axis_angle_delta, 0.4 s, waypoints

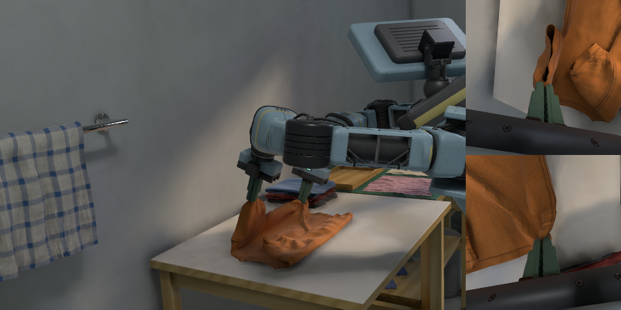R 565 -159 810, 33 8 -94, 94 -15 31, 2. L 611 146 901, 34 -10 -93, -92 15 -36, 2. Base. Camera 54 1441 1280, 42 -89 -18, -91 -41 -7

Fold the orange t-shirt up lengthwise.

right position: 0.2 0.0 -0.1; rotation: 0.07 0.65 -0.75 0.1; gripper: 0.4
left position: 0.3 0.0 -0.1; rotation: 0.31 0.11 -0.95 0.1; gripper: 0.4
base: -0.1 -0.2 0.1
